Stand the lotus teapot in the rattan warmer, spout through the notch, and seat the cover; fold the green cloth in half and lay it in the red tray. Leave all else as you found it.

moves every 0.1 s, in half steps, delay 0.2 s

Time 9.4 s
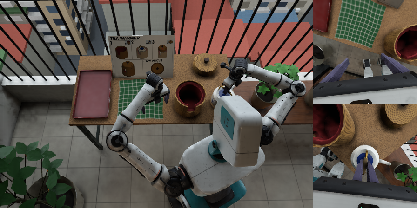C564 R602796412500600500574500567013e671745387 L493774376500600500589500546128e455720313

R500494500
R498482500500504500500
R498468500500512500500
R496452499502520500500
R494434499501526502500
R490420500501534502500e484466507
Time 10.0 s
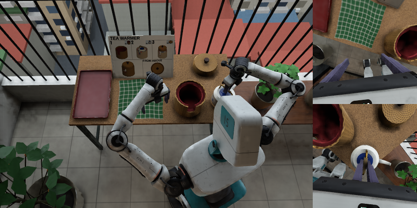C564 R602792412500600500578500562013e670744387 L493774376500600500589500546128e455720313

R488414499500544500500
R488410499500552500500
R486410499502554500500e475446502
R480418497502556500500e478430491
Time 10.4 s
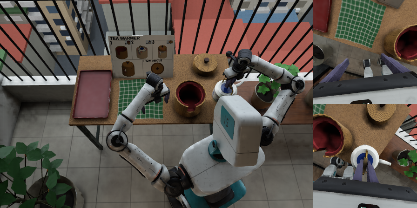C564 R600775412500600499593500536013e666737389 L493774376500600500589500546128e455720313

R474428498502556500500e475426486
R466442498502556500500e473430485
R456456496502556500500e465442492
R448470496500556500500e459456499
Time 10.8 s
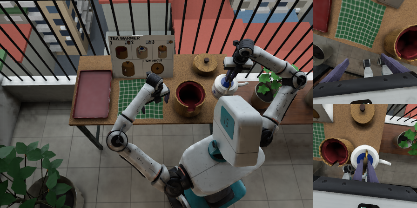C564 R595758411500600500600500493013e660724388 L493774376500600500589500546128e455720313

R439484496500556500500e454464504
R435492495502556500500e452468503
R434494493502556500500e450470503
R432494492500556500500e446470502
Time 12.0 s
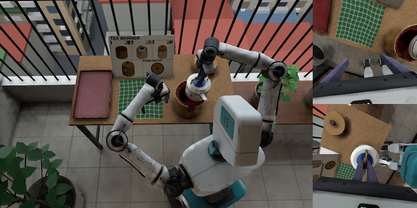C564 R553754408500600500522500402013e626702387 L493774376500600500589500546128e455720313

R480494497502516500500
R490494498500508500500
R496496499
R500496500
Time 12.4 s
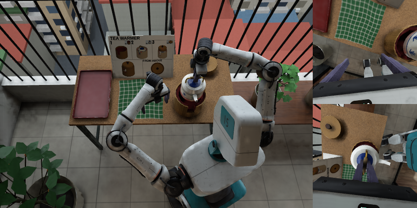C564 R548753408500600500504500400013e619700386 L493774376500600500589500546128e455720313

hold
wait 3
R502494499
hold
R500494498
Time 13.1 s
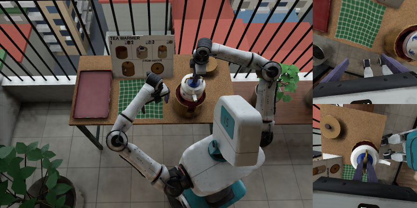C564 R547754408500600500504500400013e618700386 L493774376500600500589500546128e455720313

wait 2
R500500498
R500506498
R500518498500498500500
R499530498500496500500
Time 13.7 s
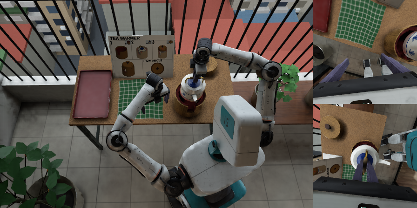C564 R548754407500600500504500400013e619700386 L493774376500600500589500546128e455720313

R498542500
R500554500
R500564498e507518514
R500568498e505518514
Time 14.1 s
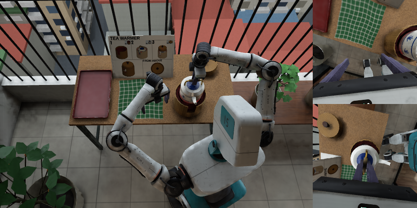C564 R547761407500600501506501400013e620702388 L493774376500600500589500546128e455720313

R500570500e503520515
R500570500e501522515
R500562498e499520514
R500552498e497516512
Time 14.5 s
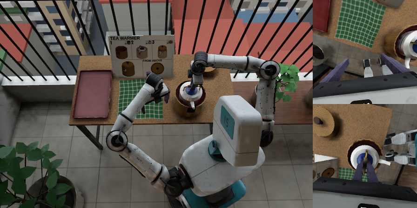C564 R547777407500600501506501400013e621707392 L493774376500600500589500546128e455720313

R500536498e498512508
R500522500e499510506
R500510500e500504502
R500502498
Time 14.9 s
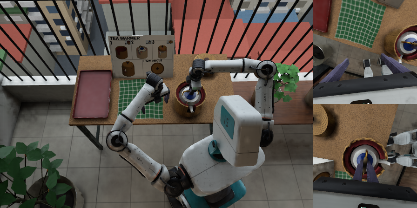C564 R547790407500600500506500400013e621711394 L493774376500600500589500546128e455720313

R500498498
hold
hold
R500502498500500500533
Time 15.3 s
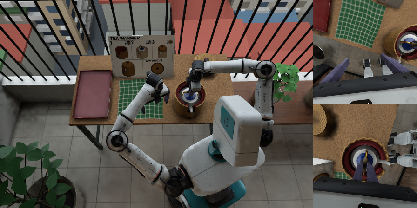C564 R547792408500600500506500400013e620711395 L493774376500600500589500546128e455720313

hold
hold
hold
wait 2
R500496500
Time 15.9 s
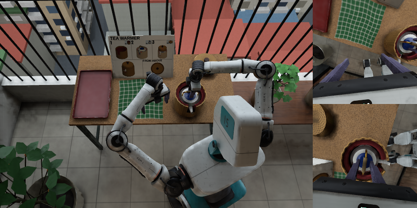C564 R547792407500600500506500400047e620712395 L493774376500600500589500546128e455720313

R500490500
R500476500500500502509
R500460500499500504500
R500444502500500508517
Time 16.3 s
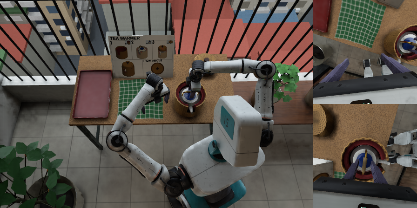C564 R547792407500600500506500400046e621711395 L493774376500600500589500546128e455720313

R498430501499500514500
R498426500497500520508e542486485
R498430500499500522500
R498444500500500518500
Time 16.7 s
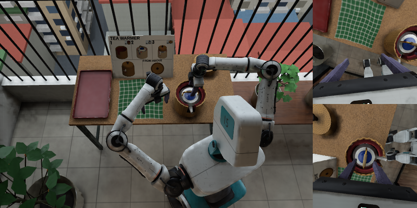C564 R547779407493600500506500400063e625709393 L493774376500600500589500546128e455720313

R498464500499500512500
R498480500498500508500
hold
hold
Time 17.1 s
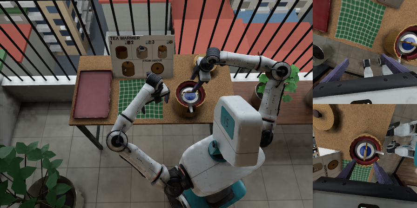C564 R547767407479598499506500400069e634708391 L494774376500600500589500546128e455720313

hold
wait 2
R500502502
hold
hold
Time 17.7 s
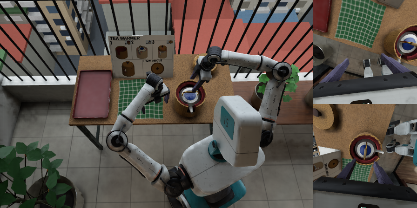C564 R546766407478597499506500400069e634708391 L493774376500600500589500546128e455720313

hold
R504504509500502500500
R510508521500506500500
R519516541500512498500
R528524558500518498500
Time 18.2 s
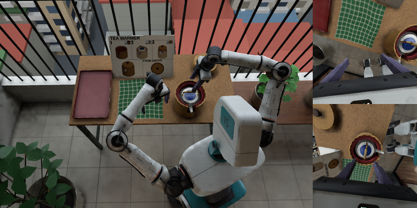C564 R547767408478597499505500400069e634708391 L493774376500600500589500546128e455720313

R532530573500522498500
R536532582500524498500e510516509
R540534585500524500500e508516508
R540534585500526500500
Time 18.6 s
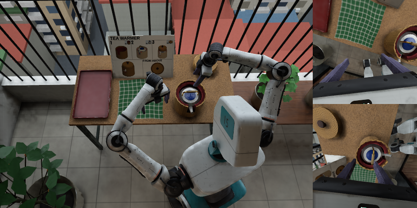C564 R551771418479598501495500400069e636712393 L493774376500600500589500546128e455720313

R540534585500526498500
R538534585502526499500
R538534585502524500500
R540534585502524500500
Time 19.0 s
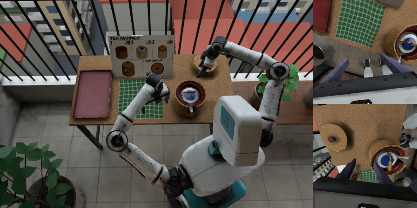C564 R561779439480598505473499404069e637716395 L493774376500600500589500546128e455720313

R540534585502526499500
R537534587502526499500
R537534587502526500500
R538532585504526501500
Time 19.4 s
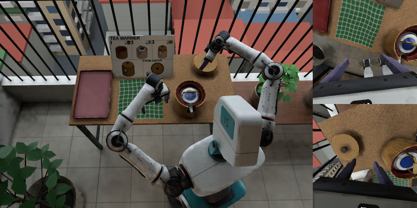C564 R569786456481598508457499410069e635722399 L494774376500600500589500546128e455720313

R534528576504522501500
R526524564502518500500
R518518547502514500500
R512510529502508500500
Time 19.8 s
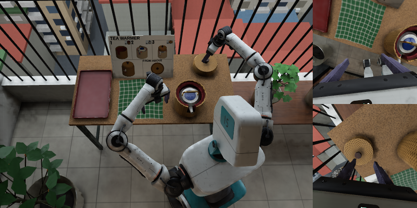C564 R577793475483598512441500420069e627730403 L493774376500600500589500546128e455720313

R505504514502504500500
hold
hold
hold
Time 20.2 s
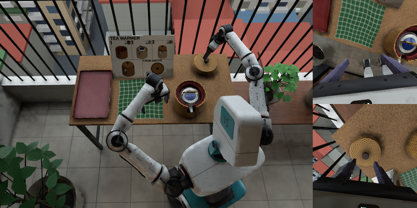C564 R581797484484598514434500425069e620735404 L493774376500600500589500546128e455720313

hold
R500506500
R502516499500500500497
R505530495
R505542495
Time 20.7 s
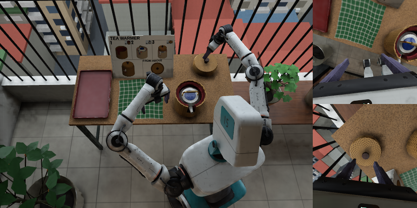C564 R581797484484598515433500425069e621735404 L493774376500600500589500546128e455720313

R503548497
R500548498e508510500
R500540500500500502488
R498530501500500502485
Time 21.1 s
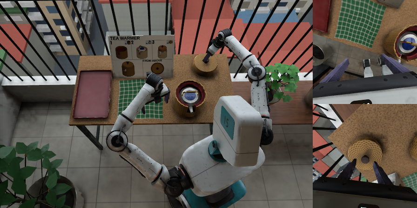C564 R582806483484598515434500425066e624737405 L494774376500600500589500546128e455720313

R497522503
R497514503
hold
hold
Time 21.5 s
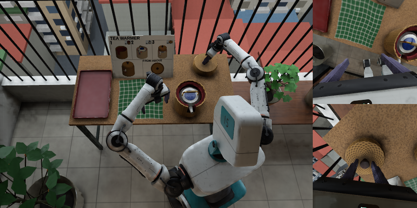C564 R581813483483598514433499425051e624740405 L493774376500600500589500546128e455720313

hold
R500500500500500498460
R500500500500500498460
R500500498500500500460
hold
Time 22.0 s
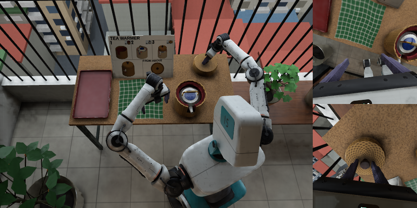C564 R581814483484598514433500425051e623740405 L493774376500600500589500546128e455720313

R500500500500500500460
R500500500500500500490
R500498500500500500490
R500492500500500500490
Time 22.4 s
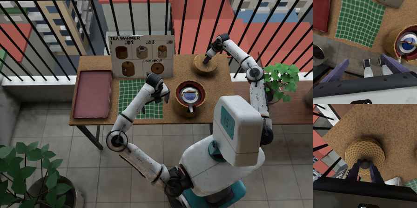C564 R581814483484598515433500425035e624740405 L493774376500600500589500546128e455720313

R498482500
R497472495
R494460488502498500500
R492450482500494500500
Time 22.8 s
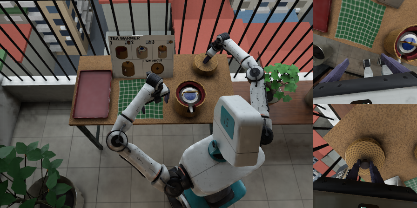C564 R581812483484598514433500425034e624739405 L493774376500600500589500546128e455720313

R488440473500490500500
R482432463500488500500e525468489
R480424454498486500500
R477422447498484500500
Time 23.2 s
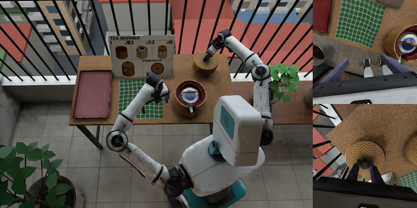C564 R579802479483598514437501423034e627733404 L493774376500600500589500546128e455720313

R474424445500484500500
R474424445500482500500
R472428442498480500500
R471436438498482500500
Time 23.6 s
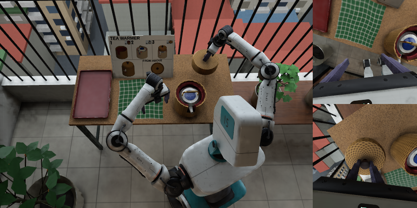C564 R574783466482598513447501415034e633724400 L493774376500600500589500546128e455720313

R470446435500482500500
R468458433500480500500
R467472429498478500500
R466482424498476501500e509482488
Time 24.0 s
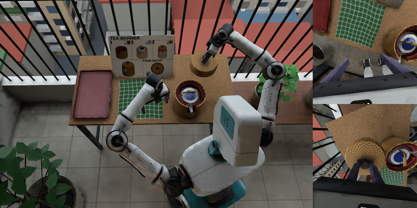C564 R567770453481598510461502408034e635718397 L493774376500600500589500546128e455720313

R465490422498476501500e507482487
R463496420498478500500
R461500419498478500500
R461500419500476500500
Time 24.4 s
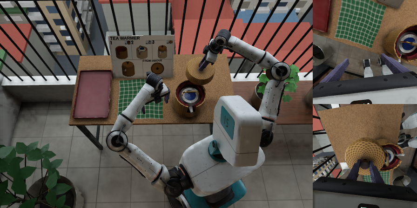C564 R560767436479598506478501403034e637714394 L493774376500600500589500546128e455720313

R464500424500476500500
R467500429498480501500
R471498438498482501500
R478500452500486500500
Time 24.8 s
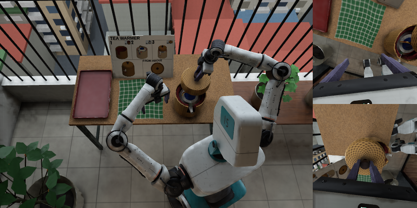C564 R551767418479598502495501400034e636712393 L493774376500600500589500546128e455720313

R483500465500490500500
R489498477498492501500
R495498486
hold
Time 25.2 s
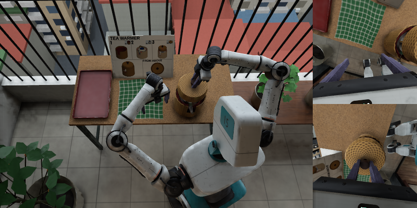C564 R547767408479598500505501400034e634710392 L493774376500600500589500546128e455720313

hold
R500500500
hold
R500502500
R500504500
R500508502
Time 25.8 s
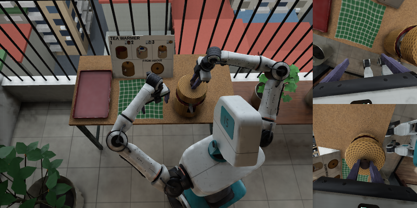C564 R547767407478598499506500400034e634711393 L493774376500600500589500546128e455720313

R500514502e500498498
R501520502
R500522500502500500500
R502524500
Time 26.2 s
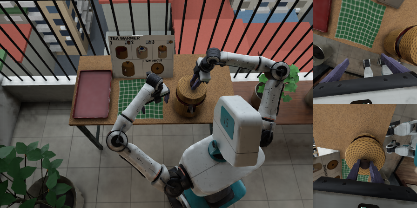C564 R546769407478598499506500400034e634711393 L493774376500600500589500546128e455720313

R500522502
R500520500
R500520500
R500518500
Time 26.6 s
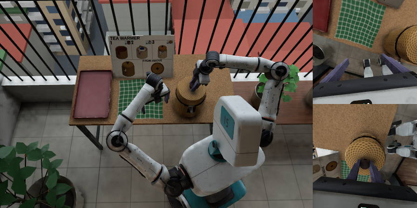C564 R547774408478598499506501400034e635712393 L493774376500600500589500546128e455720313

R500516500
R500512500
R500508500
hold
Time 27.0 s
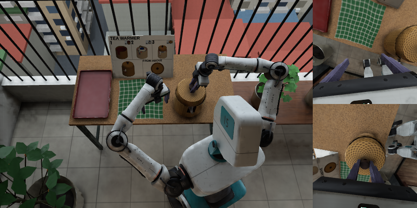C564 R547779408478598499506501400034e635714394 L493774376500600500589500546128e455720313

hold
R500506500500500498529
hold
hold
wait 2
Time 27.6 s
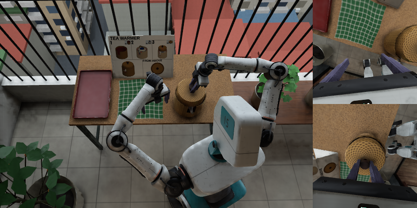C564 R547779408478598499506500400034e635714395 L494774376500600500589500546128e455720313

hold
hold
hold
R500492500 L509506498500506500489
R500480500 L521516497500514500460
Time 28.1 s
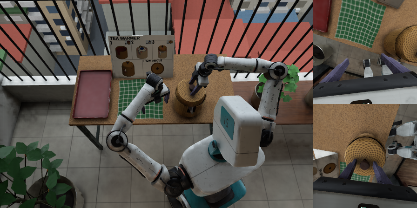C564 R547780408479598499506500400063e635714395 L493774376500600500589500546128e455720313

R502466499 L541528493500528500460
R508456500501500496493 L556538490500538500460
R518454502500500490500 L560542489500542500500
R528460504500500484484 L558540491500540500460
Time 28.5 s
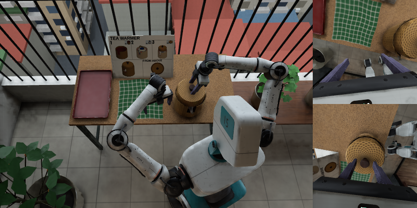C564 R547776408479598499506500400063e635713394 L498777375500600500593500535128e455722315

R536472506501500480500e482474488 L543530494500530498460
R540484505501500478497 L528518494500518498460
R532492503502500482500 L513508497500508500460
R520498503501500486500 L504504501500504500462
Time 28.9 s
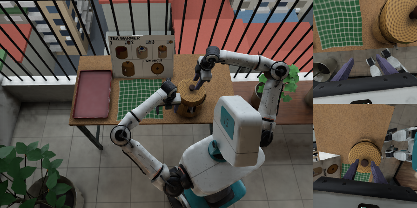C564 R552767409490599500506500400047e632708392 L510786373500600500600500508088e457725320

R510498502
hold
hold
hold
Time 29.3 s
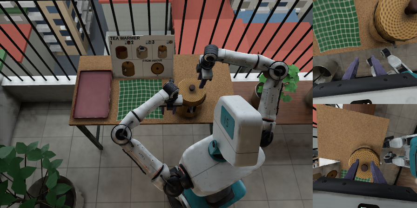C564 R557766409500600500506500400044e630706391 L512787373500600500600500503047e458725321

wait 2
B499500502
B499500508
B500500517
B501500526
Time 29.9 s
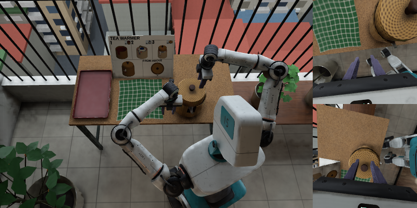C564 R557766409500600500506500400044e630706391 L512787373500600500600500503044e458725321

L498500500 B500500535
R498500500 L499500498500498500500 B500500542
B500500550
B500500557
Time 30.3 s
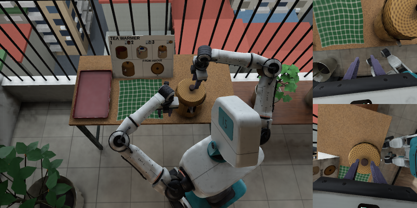C564 R548766408500600500514500401044e622706395 L506787368500600500599500511044e456725312

B500500563
B500500567
R498500500 B500500572
B500500575
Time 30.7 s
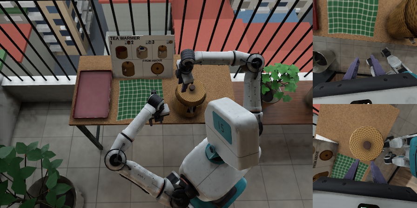C564 R531766403500600500528500404044e603706402 L495787357500600500596500526044e454725291

B500500578
B500500579
B500500580
B500500579
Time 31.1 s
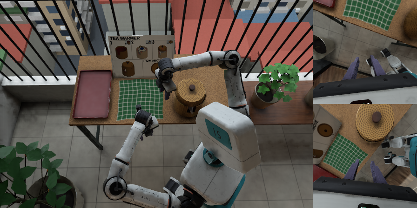C564 R506766391500600500549500413044e576706406 L482787338500600500588500547044e456725264

B500500577
B500500574
B500500571
B500500567
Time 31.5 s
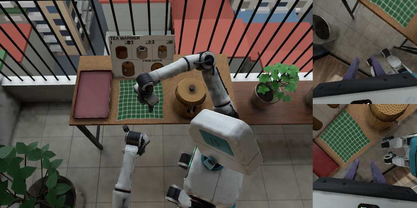C564 R481766369500600501571500429044e548706403 L472787312500600500572500570044e466725237

B500500561
B500500555
B500500548
B500500540
